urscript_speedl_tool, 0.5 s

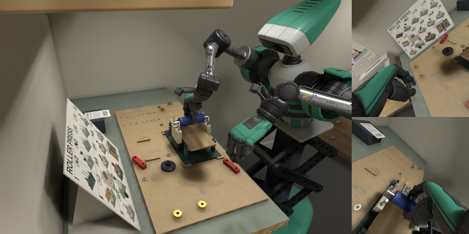R 67 478 872, 2 100 1, -35 0 94, 30, tips 15 23 124, 23 68 125, 6 68 125, -10 42 56, -22 41 51. L 186 432 562, 0 100 0, 94 0 35, 4, tips 15 -38 125, 24 -56 125, 6 -57 125, -10 -40 66, -21 -39 60. Base. Camera 1415, 0 47 88, 100 -1 0

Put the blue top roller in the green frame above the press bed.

speedl(in_tool([0.001, -0.001, 0.024, 0.00, 0.00, 0.00]), a=5) # right
rq_move(215) # right
set_thumb([0.000, 0.000, 0.000]) # right
set_index([0.000, 0.000, 0.000]) # right
set_middle([0.000, 0.000, 0.000]) # right
set_ring([0.000, 0.000, 0.000]) # right
set_little([0.000, 0.000, 0.000]) # right
speedl(in_tool([0.000, 0.000, 0.000, 0.00, 0.00, 0.00]), a=5) # left
rq_move(245) # left
set_thumb([0.000, 0.000, 0.000]) # left
set_index([0.000, 0.000, 0.000]) # left
set_middle([0.000, 0.000, 0.000]) # left
set_ring([0.000, 0.000, 0.000]) # left
set_little([0.000, 0.000, 0.000]) # left
set_base([0.000, 0.000, 0.000])
